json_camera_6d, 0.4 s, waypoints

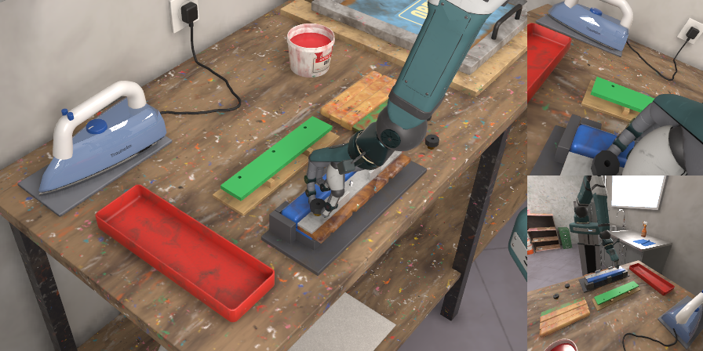R 95 48 1243, -18 85 49, -54 -50 67, 13, tips 16 25 124, 15 63 125, 6 44 73. Base. Camera 955, -1 -74 -67
{"arm": {"position": [0.095, 0.048, 1.243], "rotation": [-0.819, 0.143, -0.556, -0.545, -0.499, 0.674], "gripper": 0.013, "thumb": [0.016, 0.025, 0.124], "index": [0.015, 0.063, 0.125], "middle": [0.006, 0.044, 0.073]}, "base": [0.000, 0.000, 0.000]}

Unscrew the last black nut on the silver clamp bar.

{"arm": {"position": [0.094, 0.049, 1.241], "rotation": [-0.346, 0.721, -0.600, -0.929, -0.176, 0.324], "gripper": 0.000, "thumb": [0.016, 0.037, 0.121], "index": [0.017, 0.052, 0.122], "middle": [0.006, 0.044, 0.069]}, "base": [0.000, 0.000, 0.000]}
